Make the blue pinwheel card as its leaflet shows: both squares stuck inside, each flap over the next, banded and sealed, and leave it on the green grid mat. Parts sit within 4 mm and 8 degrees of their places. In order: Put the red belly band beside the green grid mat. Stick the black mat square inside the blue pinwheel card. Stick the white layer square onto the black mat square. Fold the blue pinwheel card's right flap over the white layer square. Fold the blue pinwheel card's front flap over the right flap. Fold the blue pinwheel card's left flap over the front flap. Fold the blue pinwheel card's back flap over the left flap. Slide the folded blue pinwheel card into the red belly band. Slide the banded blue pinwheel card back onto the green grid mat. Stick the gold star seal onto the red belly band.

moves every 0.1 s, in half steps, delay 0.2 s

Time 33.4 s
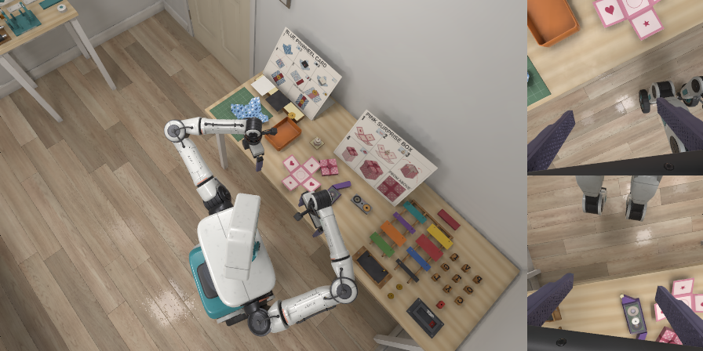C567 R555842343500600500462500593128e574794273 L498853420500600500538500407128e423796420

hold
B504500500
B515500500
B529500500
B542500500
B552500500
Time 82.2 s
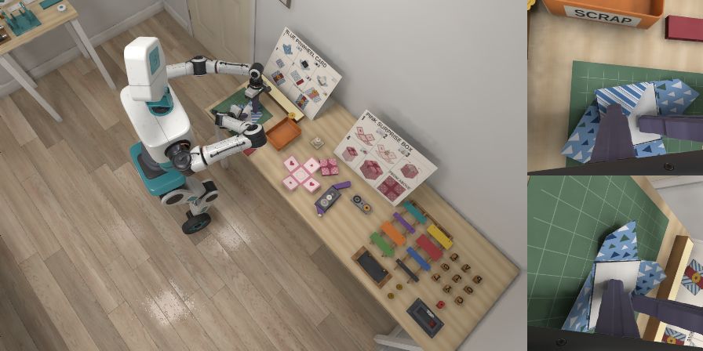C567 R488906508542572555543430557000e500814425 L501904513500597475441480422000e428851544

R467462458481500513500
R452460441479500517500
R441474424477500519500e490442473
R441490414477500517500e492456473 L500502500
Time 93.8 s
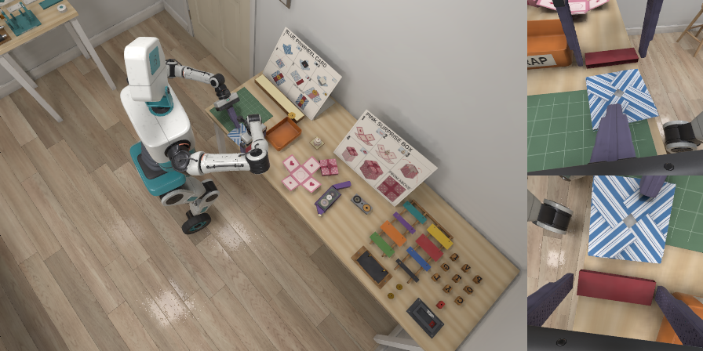C567 R499909459500600499572500570128e503806393 L479905487540568438422488438000e385876560

R500500500500500500480
hold
hold
hold
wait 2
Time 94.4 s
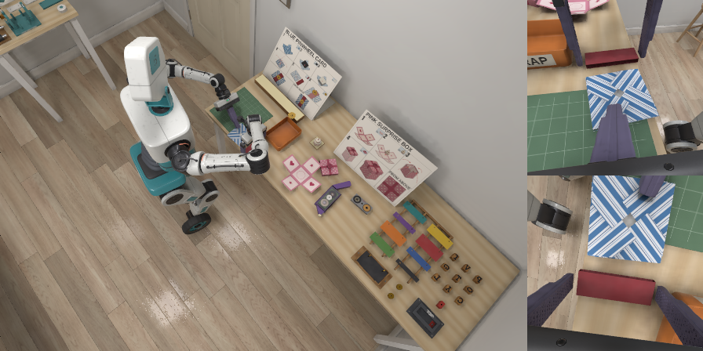C567 R499909459500600500572500570120e503806393 L479905487540568438422488438000e385876560

R500500502500502500500
R495500512500506500495
R489502521500510500500
R485502521500508500500
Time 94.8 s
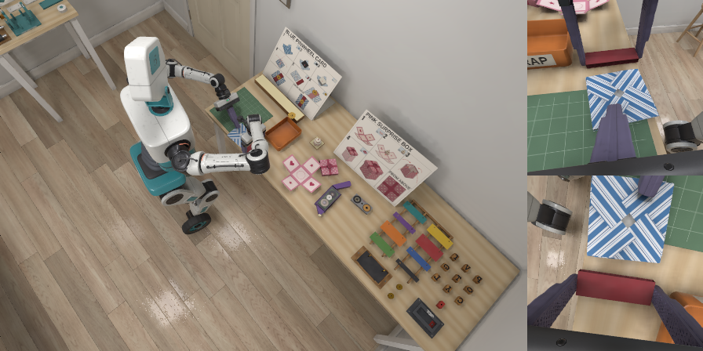C567 R499909460500600500573500569113e503806393 L479905487540568438422488438000e385876560

R485502519
R491502515
R499502514500498500500
R499502514500488500500
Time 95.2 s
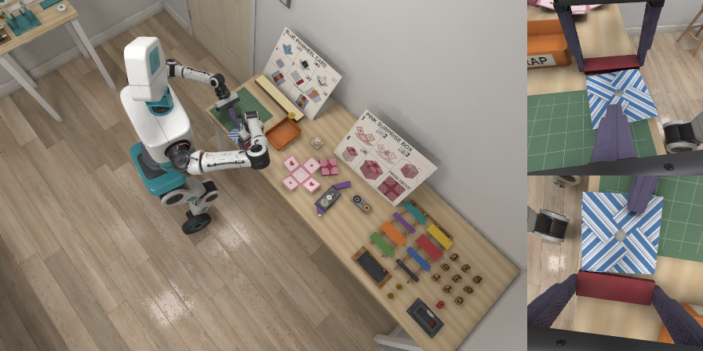C567 R496909464500600499576500565113e503806398 L479905487540568438422488438000e385876560

R493502514502480500500
R485502517502486500500
R479502517
R485502511
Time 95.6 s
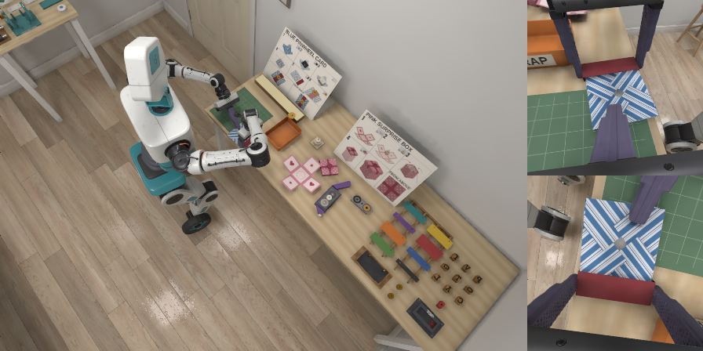C567 R494909467500600500569500572113e503807401 L479905487540568438422488438000e385876560

R496502504500500500500
hold
hold
R500502500
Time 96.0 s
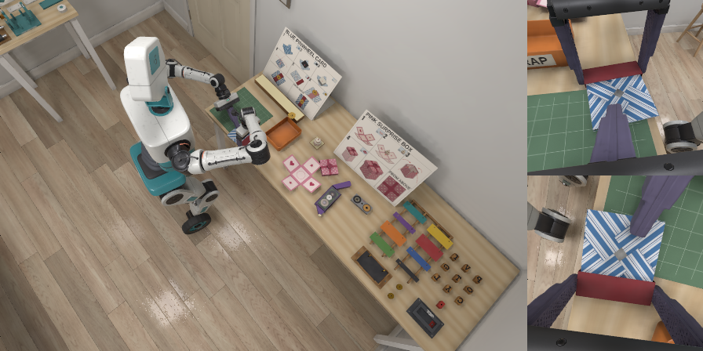C567 R492909469500600500568500573113e503807404 L479905487540568438422488438000e385876560

R500500500
R500494500
R500488500
R494490506
R485498513
R474502524500498500500e496494532
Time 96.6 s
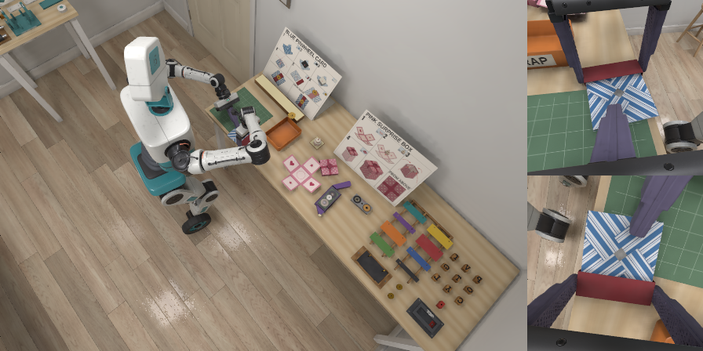C567 R492907469500600500569500573113e503806403 L479905487540568438422488438000e385876560

R466502532
R466500534
R470502528
R483502517
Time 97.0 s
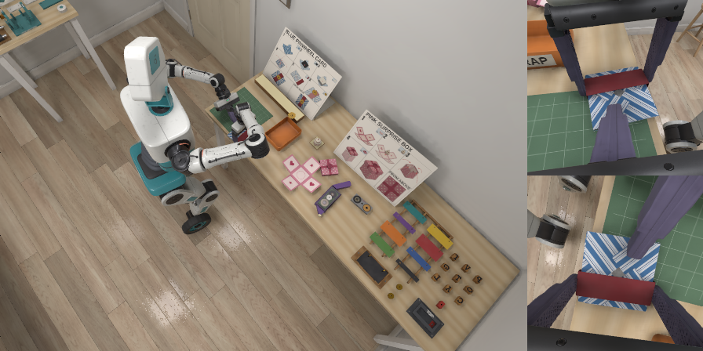C567 R485908475500600499568500573113e502805410 L478905487540568438422488438000e385876560

hold
R500498502
hold
hold
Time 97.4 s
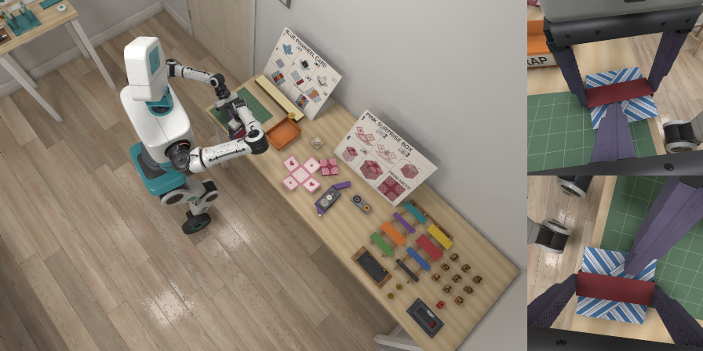C567 R482908478500600500568500573113e501806414 L478905487539568438422488438000e385876560

hold
L489488513
L480472533500500502500
L488468555499502510500
R500500502 L502478570499504522500
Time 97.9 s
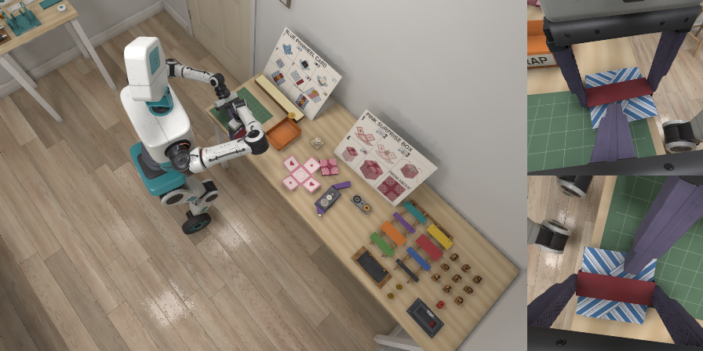C567 R482908478500600500568500573113e501806414 L477904488539568438423488438000e384876561

R497498520500504500500 L511482575498504528500
R493496540500508500500 L515482575498504530500
R495496554500512500500 L519484577500504530500
R496500560500512500500 L519484575500502530500
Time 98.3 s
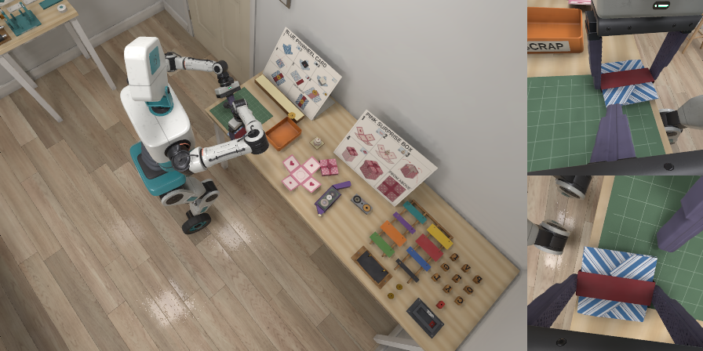C567 R482907480500600500569500572113e501806416 L477898503528572436424476440000e387869565

R497504550500510500500 L519484575498502530500
R496506536502508500500 L518486569498502528500
R499504520 L509490541501502518500
hold
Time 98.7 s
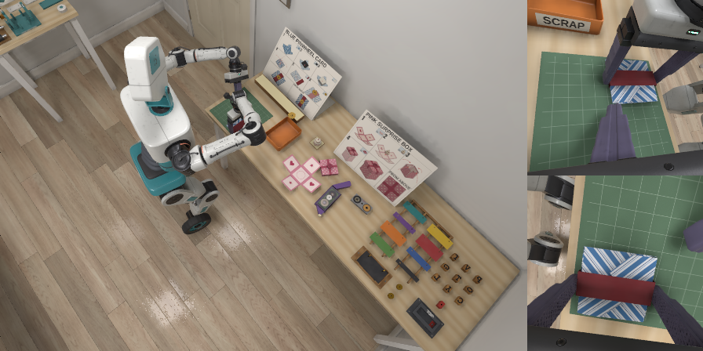C567 R481907492500600499575501566113e498808426 L481895520509575434430458442000e401860565

L500502502
hold
hold
R500500500498500500515
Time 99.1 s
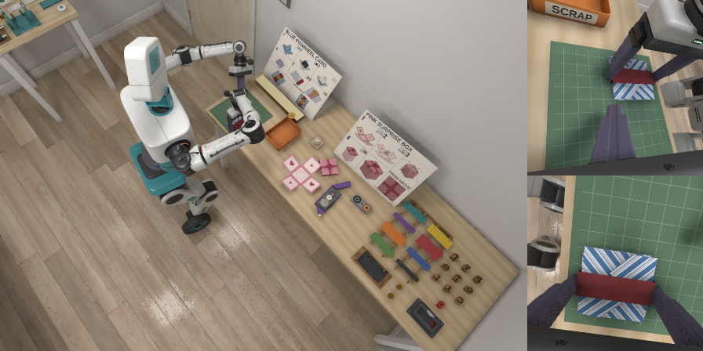C567 R480908494500600500576500565113e498809428 L482893525502575434433452443000e407856563

hold
R498500500500500500500
hold
R502494500
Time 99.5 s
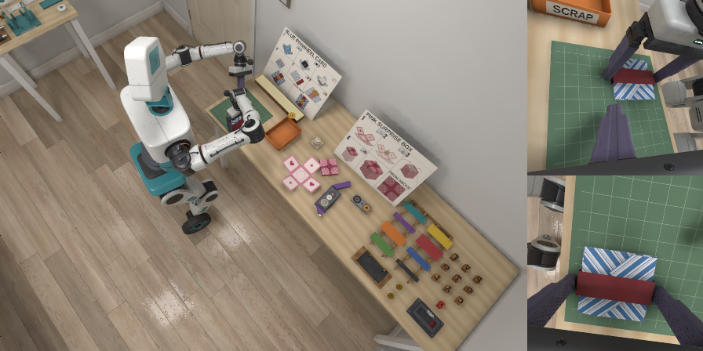C567 R480908494500600499576501565128e498809429 L482893525503576435433453443000e406856564

R502456500e495470492
R500422500
R498442500
hold
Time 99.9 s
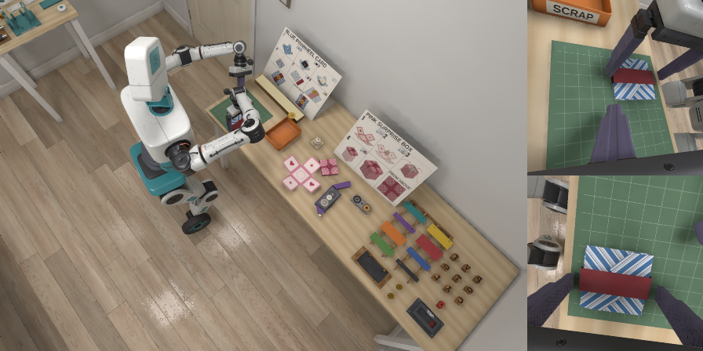C567 R481901494500600500576500565128e497806428 L482894525503576435433453443000e406856564

hold
hold
R530500504509502489460
R562502510517504477460
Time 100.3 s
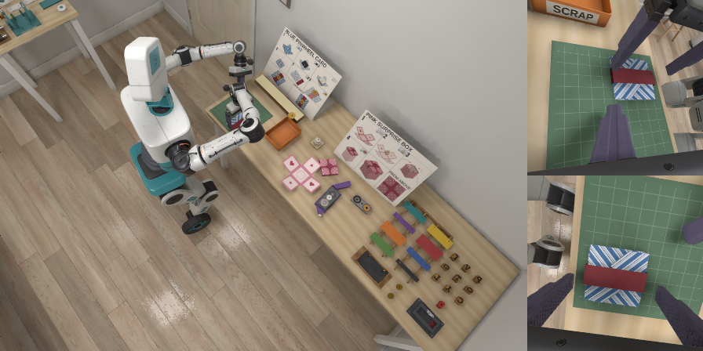C567 R480896494500600500576500565128e497802426 L482893525503576435433453443000e406856564

R571502513522504473460
R569500512522502471460
R569500512520502471460
R569500510520504473460
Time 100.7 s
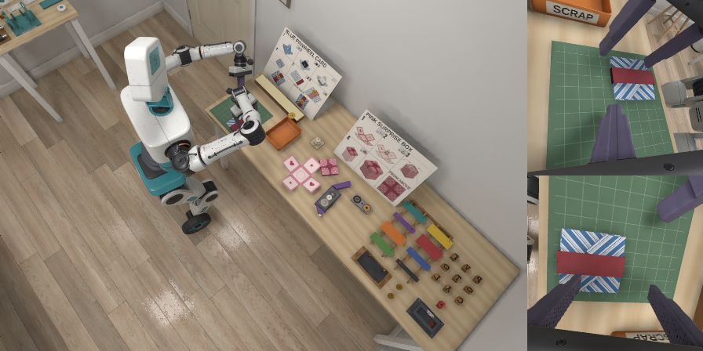C567 R493897496517598513576479562093e497800422 L482893525503576435433453443000e406856564

R569498510520504473460
R569498510520504473460e503498490
R567498510522502473460e509512485
R567498510522502473477e517536477
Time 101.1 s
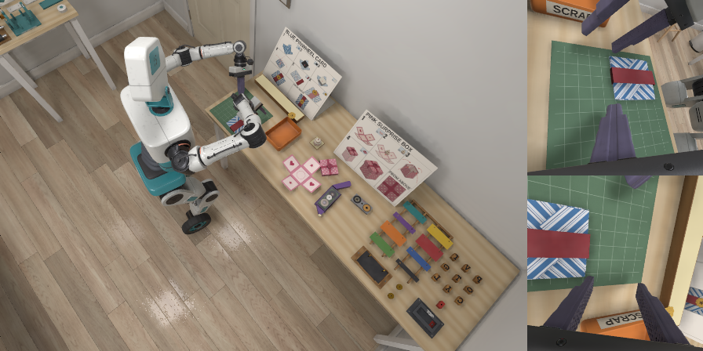C567 R509897499537589526570455555056e498799418 L482893525503576435433453443000e406856564

R567498510520504473500e519546477
R569494510520504471500e515540485
R569496510522504471500e513540487
R569500512520502473500e510542493
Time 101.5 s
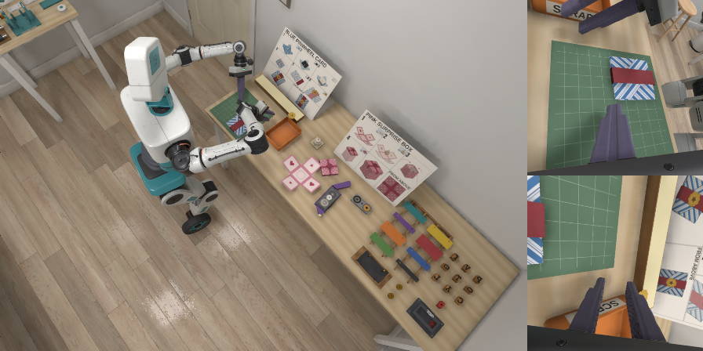C567 R524896502554575538560434544024e501805414 L482893525503576435433453443000e406856564

R569508518515502477500e508544502
R565516522513502483500e505544510
R553522523
R539524522502500496500
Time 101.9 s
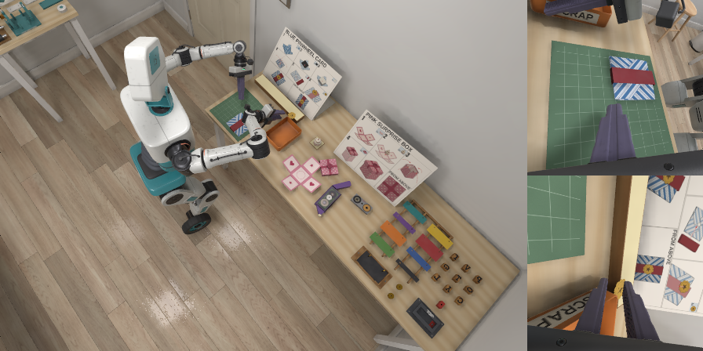C567 R539897505567558546547418533024e503814413 L482893525503576435433453443000e406856564

R519516515
hold
R500498500
R500498500
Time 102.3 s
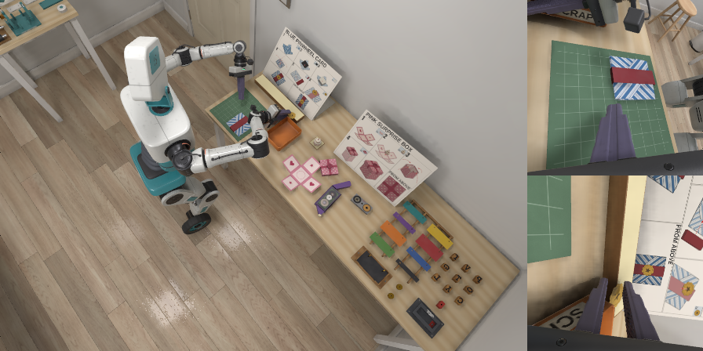C567 R546901509569555547545416531024e503820416 L482893525503576435433453443000e406856564

hold
hold
R500500500500500500476
hold
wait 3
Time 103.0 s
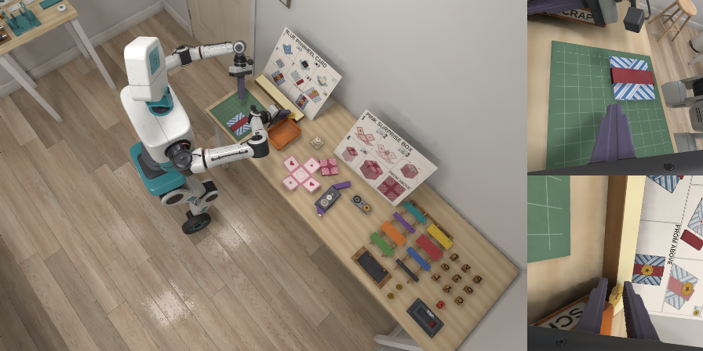C567 R546901509569555547545416531024e503820416 L482893525503576435433453443000e406856564

hold
R502502502506498504500
R502500502513496511500
R502498502515496513500e507514458
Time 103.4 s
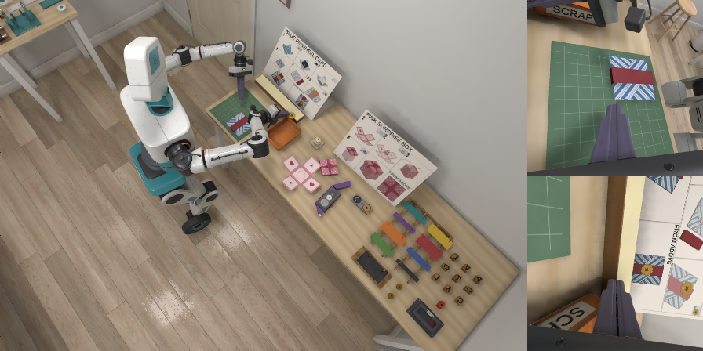C567 R546901509569555547545416531000e503820416 L482893525503576435433453443000e406856564

R502496502511496511500e506520464 Le500502500
R502494502508498506500
R502492502
R496486500496500496500
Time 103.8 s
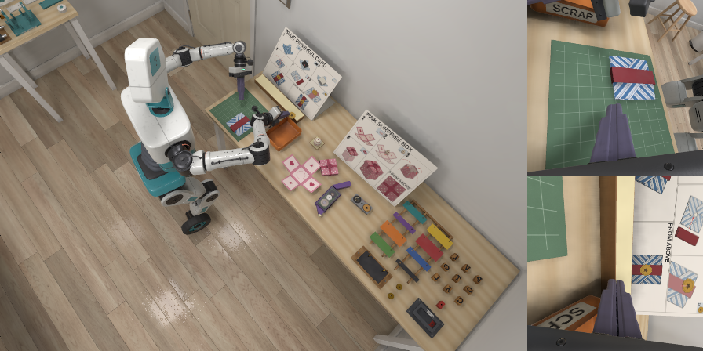C567 R546900509564556554551418525000e505823409 L482893525503576435433453443000e406857564

R490464501487500487500
R470460498483500487500
R442468492484498493500
R423480487490498499500
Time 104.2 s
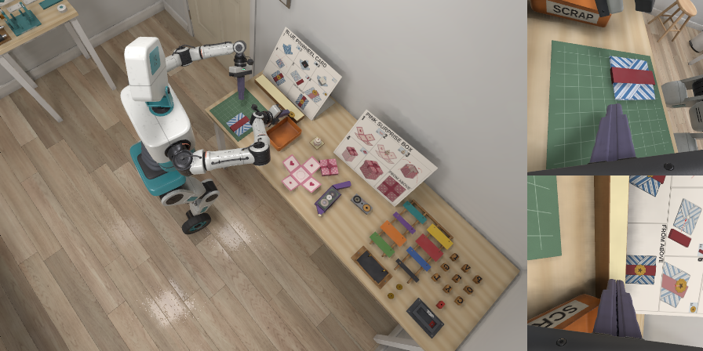C567 R545896509565555552548417527000e504820409 L482893525503576435433453443000e406856564

R411494486494498506500e495478510
R405502486494496508500e495482512
R405504486494496508500e495488516
R405504486496498508500e495492522
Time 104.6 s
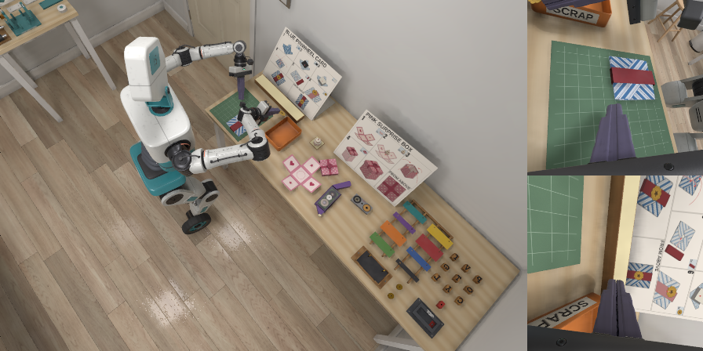C567 R529891506565558549547419535000e503813411 L482893525503576435433453443000e406856564

R403504486496498508500e494494526
R403504486494496508500e492496532 L505500480506502502500
R405504486494496508500e492498534 L515500447513508509500
R405504486496496506500e489502541 L525498423521512513500
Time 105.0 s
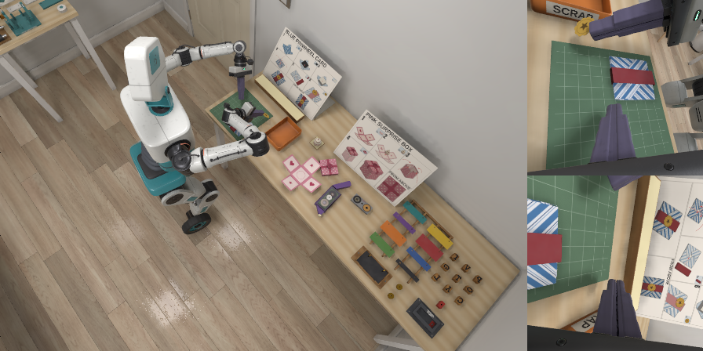C567 R508891503561563548550423539000e502811416 L482893525503576435433453443000e406856563

R405504484496496506500e483492551 L527498420523514515500
R417514487494498508500e479496555 L525498419523514515500
R436530492496498506500e485516545 L525498419523512515500
R460532493498498504500 L520498439517508511500
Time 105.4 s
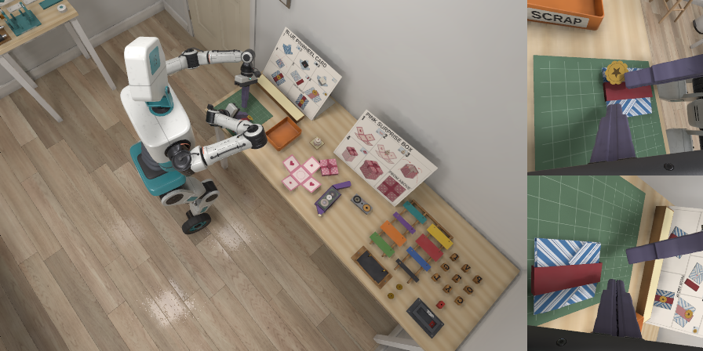C567 R486892499556568547552427544000e499811425 L487893511490583446433454442000e420851555

R484516497 L508498472508504504500
hold
hold
R500500500
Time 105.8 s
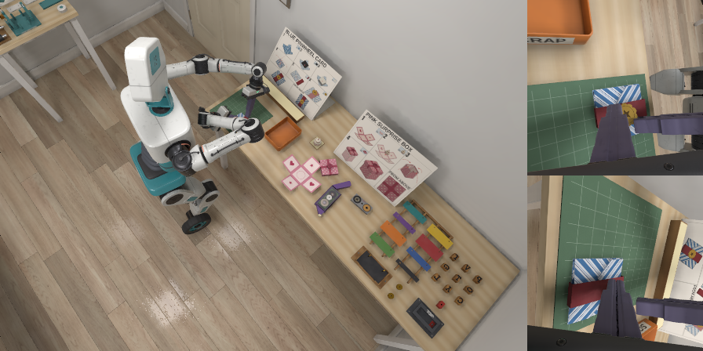C567 R477897498553571546554429546000e497814432 L491893498479588457433456441000e432846542

R502504500492504501500 L498504498500500500500
R502512502480514501500 L492512494502502504500
R498516502474514506500 L487518491502504506500
R494516498473506516500 L485520489502504506500
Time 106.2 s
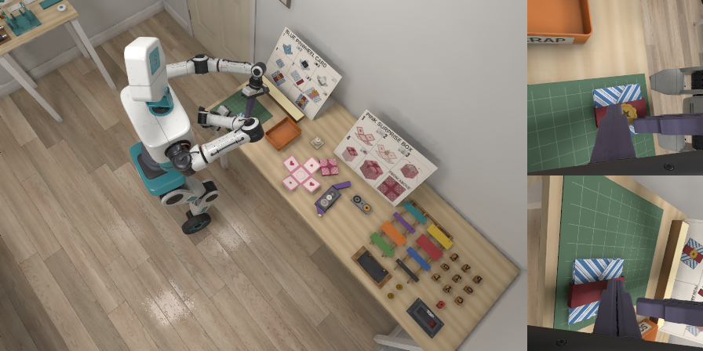C567 R477898498554572544554431547000e496814433 L490893498480588457432456441000e432846542

R494516494476502525500 L485520487502502506500
R496516494478500527500 L487520487501502508500
R496516498480500525500 L487520491501504508500
R498514500485500521500 L487520491502504506500
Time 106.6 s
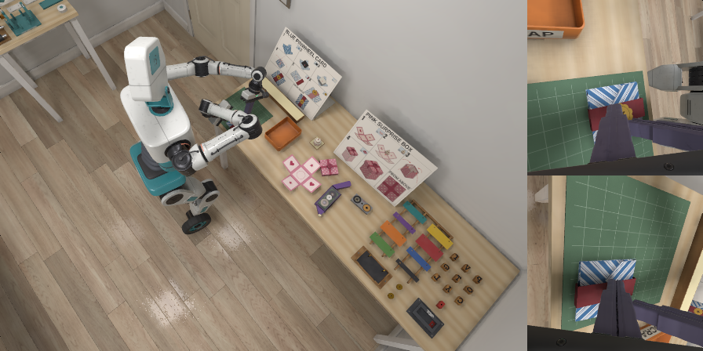C567 R476901497548584525564448556000e495814435 L487897495474588459433453442000e432848541

R498510500489500513500 L487520491500502504500
R500504500496500506500 L489522491
L492520496
hold
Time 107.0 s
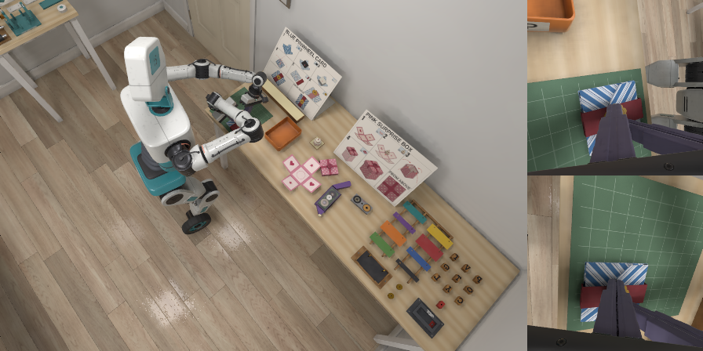C567 R475904497534593513571465561000e497815433 L484902493469586460434450443000e432850538

hold
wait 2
R500502500500500500514
R500502500500500500513
hold
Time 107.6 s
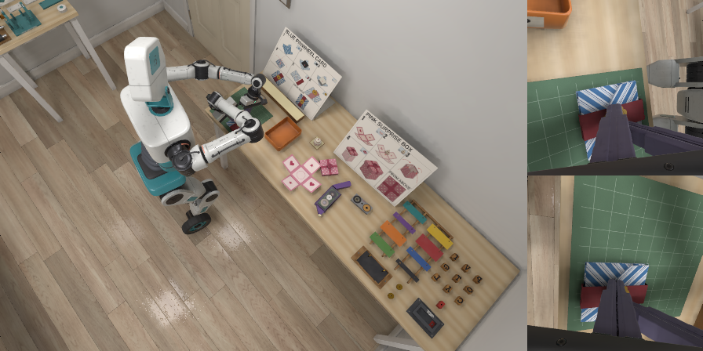C567 R475904497533593513571466561000e497815433 L483904493469586460434450443000e432852539

hold
hold
hold
R494490498
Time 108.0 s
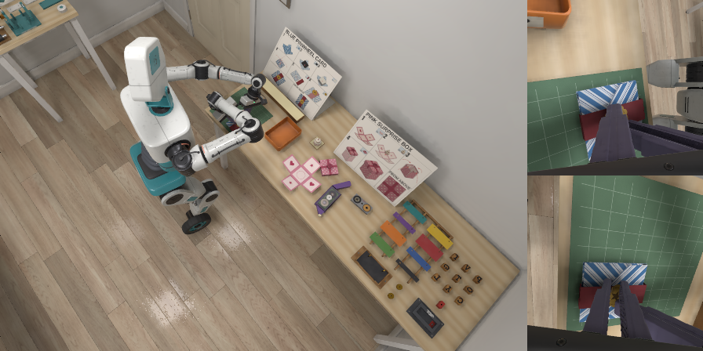C567 R476904497534593514571465561013e497815433 L483904493469586460434450443000e432852539

R486470493
R488464495
R496482498
hold
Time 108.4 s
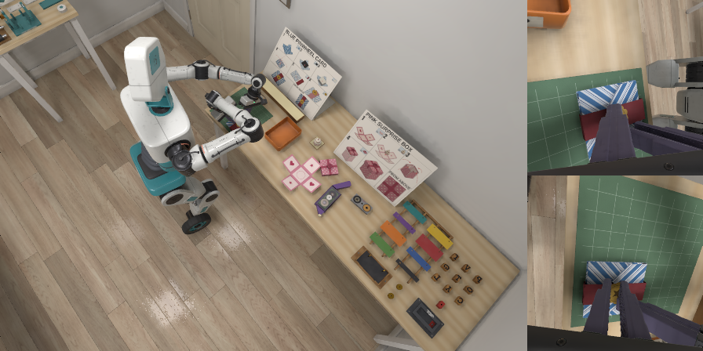C567 R474900496533593514571466561013e497814432 L483904493469586460434450443000e432852539

hold
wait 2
R481470479500500500521 L502470506502500500524e503478508
R463440458 L501438512504500498500e500452524
R461426449 L491428521507500490500e487446549
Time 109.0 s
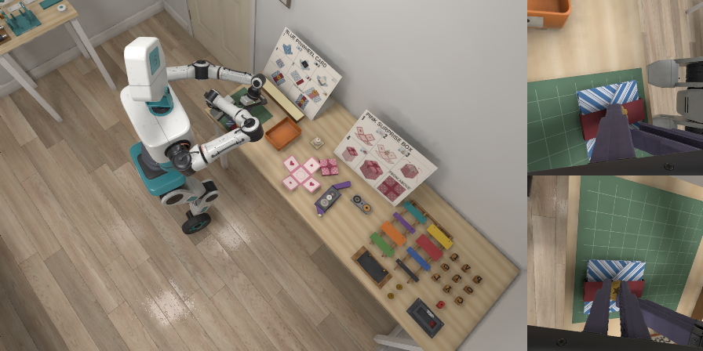C567 R473899496533593513571466561013e497812432 L483904493469586460434450443000e432852539

R469430454 L478438533511500485500e472454564
R484456473 L473442540513500483500e464452566
R495484492498500500500 L474446538513500485500e464452556
L483468523509500491500
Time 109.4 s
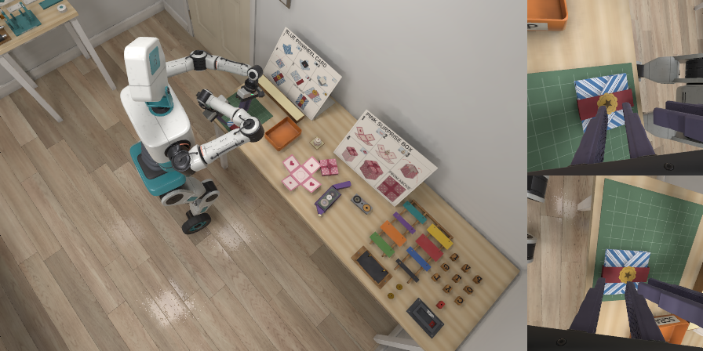C567 R466884486533593514571465561034e496803427 L481890497475590465431458440024e429842548

hold
L500500500
hold
L500500500
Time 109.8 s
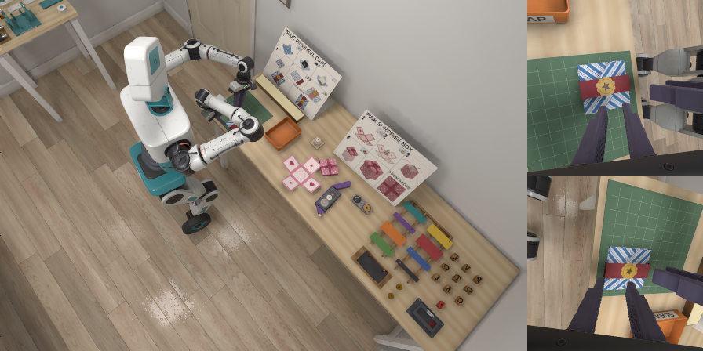C567 R465882485533593513571466562034e496802427 L477883503483594472428468438024e424835556

hold
hold
hold
hold
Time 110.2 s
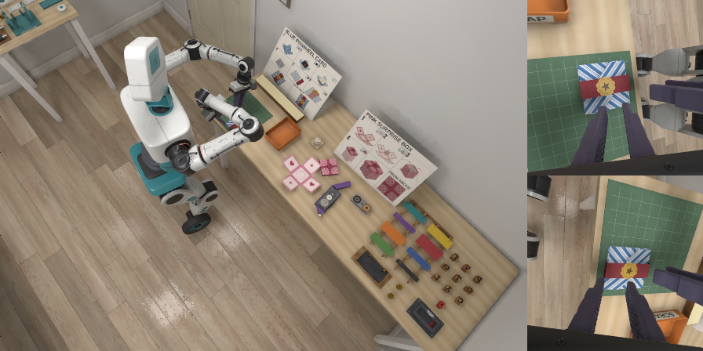C567 R465882485533593513571466562034e496802427 L477883503482594471428468438024e424835556

hold
hold
hold
hold
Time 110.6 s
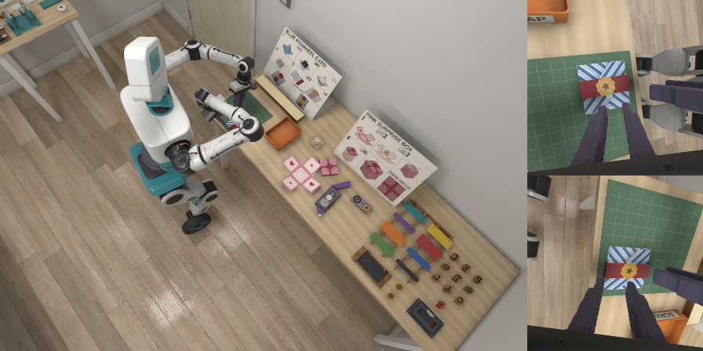C567 R465882485533593513571466562034e496802427 L477883503482594471428468438024e424835556

done
